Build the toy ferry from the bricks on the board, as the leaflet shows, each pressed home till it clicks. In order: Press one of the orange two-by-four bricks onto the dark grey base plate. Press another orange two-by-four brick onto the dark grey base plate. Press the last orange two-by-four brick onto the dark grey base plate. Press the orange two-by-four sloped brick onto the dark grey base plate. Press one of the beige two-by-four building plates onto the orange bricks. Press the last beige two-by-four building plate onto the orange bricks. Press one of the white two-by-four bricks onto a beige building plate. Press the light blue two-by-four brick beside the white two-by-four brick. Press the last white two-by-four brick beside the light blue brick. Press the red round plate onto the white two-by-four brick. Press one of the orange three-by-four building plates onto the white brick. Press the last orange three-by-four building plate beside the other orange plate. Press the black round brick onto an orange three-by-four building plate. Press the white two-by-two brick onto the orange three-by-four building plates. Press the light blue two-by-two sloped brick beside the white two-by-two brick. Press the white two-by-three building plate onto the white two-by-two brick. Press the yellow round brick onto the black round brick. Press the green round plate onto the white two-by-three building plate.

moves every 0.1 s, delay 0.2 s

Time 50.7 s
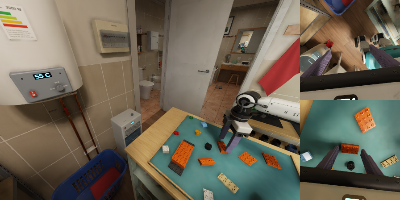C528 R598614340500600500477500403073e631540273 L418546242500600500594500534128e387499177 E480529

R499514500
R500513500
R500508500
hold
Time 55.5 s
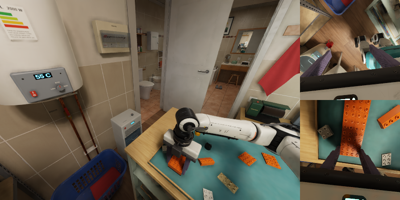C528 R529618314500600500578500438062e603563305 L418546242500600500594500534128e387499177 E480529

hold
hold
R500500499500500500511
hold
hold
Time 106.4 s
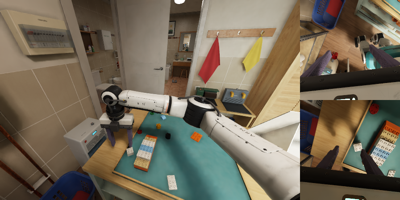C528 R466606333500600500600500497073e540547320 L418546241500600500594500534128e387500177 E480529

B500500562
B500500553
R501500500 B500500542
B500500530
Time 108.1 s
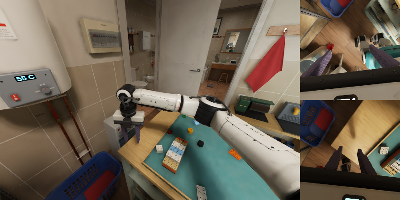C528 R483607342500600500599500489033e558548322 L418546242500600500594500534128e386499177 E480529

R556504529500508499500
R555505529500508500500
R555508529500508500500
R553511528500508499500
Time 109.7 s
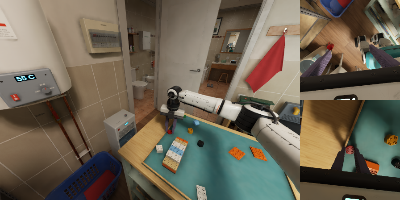C528 R531620368500600500593500463030e586553317 L418546242500600500594500534128e387499177 E480529

R500503500
hold
R500503500500501500482
hold
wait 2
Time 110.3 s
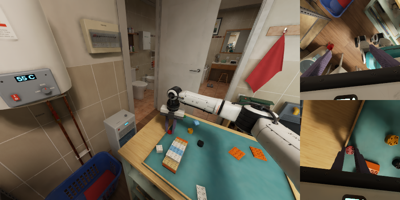C528 R531620368500600500593500462030e587553317 L418546242500600500594500534128e387499177 E480529

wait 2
R500502500
R500495500
R500486498
R498475486500502500500
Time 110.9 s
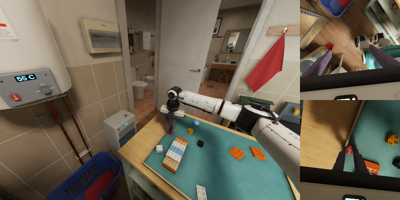C528 R531620368500600500593500462025e586553317 L418546242500600500594500534128e387499177 E480529

R495469471500504500500
R493471458500505500500
R492477449499506500500
R491483444498506500500
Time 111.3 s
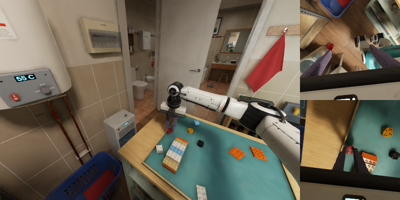C528 R530609359500600501591501458025e592549315 L418546242500600500594500534128e387499177 E480529

R490489441498506500500
R490497441498506500500e508496496
R491503442498506500500e503498498
R492509451499506500500e501504499
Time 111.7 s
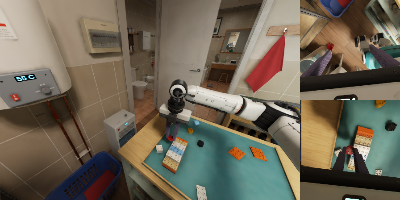C528 R526602335500600501587501450025e597547312 L418546242500600500594500534128e387499177 E480529

R495512464499504500500
R497508481498502500500
R499504493
R499501499
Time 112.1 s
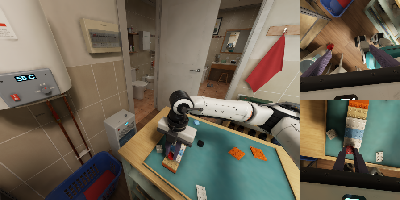C528 R523606316500600501583500444025e598549312 L418546242500600500594500534128e387499177 E480529

hold
R500500500
R500503500
R499507500
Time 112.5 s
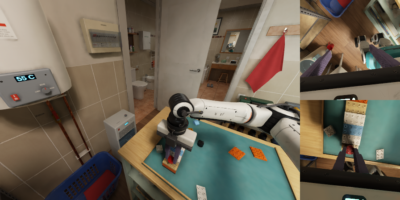C528 R523606315500600500583500444025e597549312 L418546242500600500594500534128e387499177 E480529

R500510501
R500510501
R501507500
R500504500
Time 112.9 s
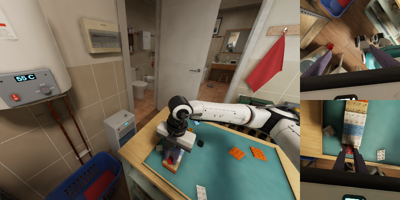C528 R523609316500600500583500444025e598551312 L418546242500600500594500534128e387499177 E480529

R500504500
R500506500
R500507500
R500508500500500500500
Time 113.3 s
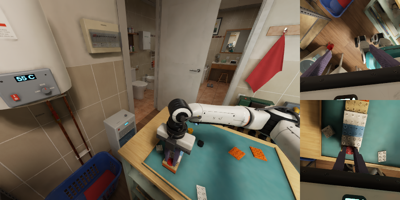C528 R523611316500600500583500444025e598551312 L418546242500600500594500534128e387499177 E480529

R500507500
hold
R500504500
R500501500
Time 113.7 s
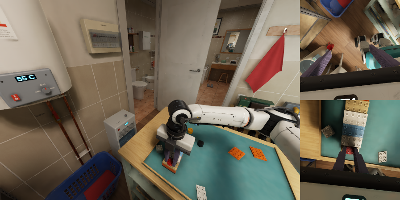C528 R523612316500600500583500444025e598552312 L418546242500600500594500534128e387499177 E480529

hold
R500500500
hold
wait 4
R501500500
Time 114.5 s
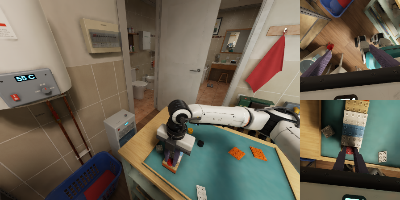C528 R523612316500600500583500444025e598551311 L418546242500600500594500534128e387499177 E480529

hold
hold
hold
R500500500500500500537
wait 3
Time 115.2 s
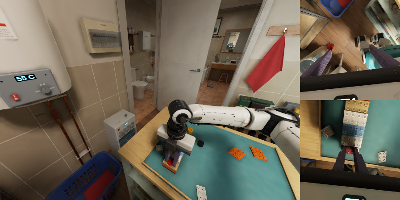C528 R523612316500600500583500444033e598551311 L418546242500600500594500534128e387499177 E480529

hold
hold
R500497500
R500491500
R509486501500497500500
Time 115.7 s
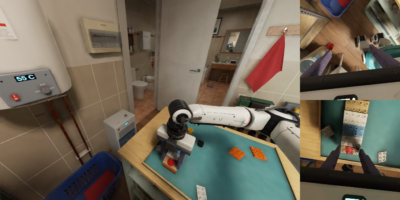C528 R523612316500600500583500444062e598551311 L418546242500600500594500534128e387499177 E480529

R527486504500490500500
R543490508500485500500
R552494509500482500500
R555497510500481500500
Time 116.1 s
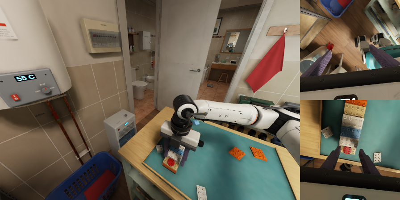C528 R531606317500600500588500453062e608548305 L418546242500600500594500534128e387499177 E480529

R555499510500481499500
R555501510500481499500
R556503510500481500500
R556504510500480500500
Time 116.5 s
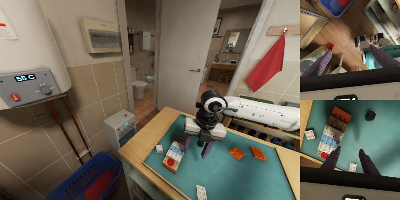C528 R555605322500600500598500479062e624544287 L418546242500600500594500534128e387499177 E480529

R556505510500480499500
R555507510500480499500
R555509510500481499500
R555510510500481499500
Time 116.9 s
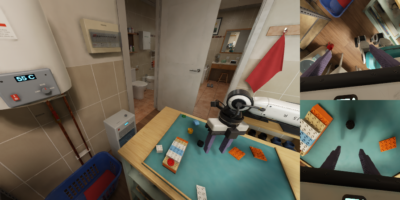C528 R580607326499600500600501509062e633540270 L418546242500600500594500534128e387499177 E480529

R554511510501480499500e506498481
R549512509501482500500
R539512507500486500500
R526510504500490499500
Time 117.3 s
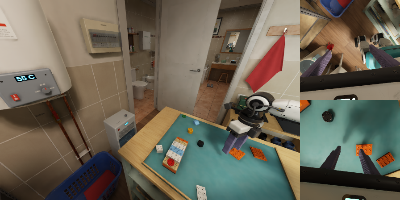C528 R604612331500600500593500537062e635539262 L418546242500600500594500534128e387499177 E480529

R511504503
hold
hold
hold
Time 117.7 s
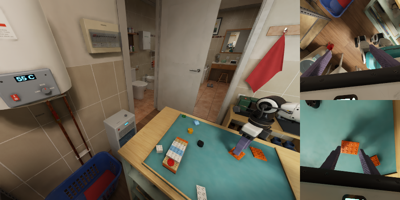C528 R613615333500600500588500548062e635538261 L418546242500600500594500534128e387499177 E480529

hold
R499508500
R498515500500499500500
R499513500
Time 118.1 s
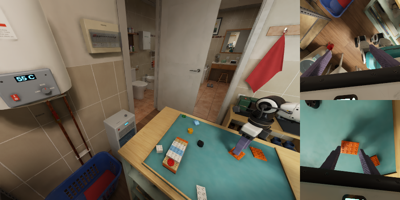C528 R613616333500600500588500548062e635538262 L418546242500600500594500534128e387499177 E480529

R500507501
R500503500
hold
hold
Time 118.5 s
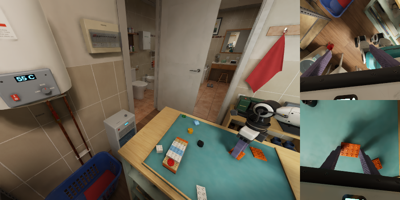C528 R612620333500600500587500549062e635538262 L418546242500600500594500534128e387499177 E480529

hold
R500500500500500500482
hold
hold
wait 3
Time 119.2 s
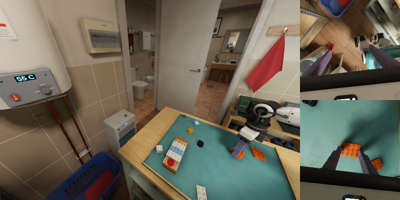C528 R612620332500600500587500548056e635538262 L418546242500600500594500534128e387499177 E480529

R500496500
R500489500
R490483499500504500500
R472479498500512500500
R456480496500517500500
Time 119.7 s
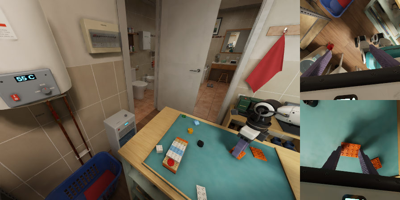C528 R612617332500600500588500548056e635538262 L418546242500600500594500534128e387499177 E480529

R446483495500520500500
R442486495499522501500
R441489495499523501500
R440492494500523501500
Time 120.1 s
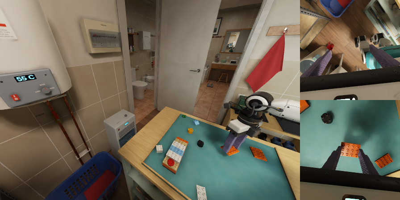C528 R592609330501600501597499523056e633540269 L418546242500600500594500534128e387499177 E480529

R440493494500522500500
R440495494499522500500
R440497494499523501500e473507543
R439498494500523501500
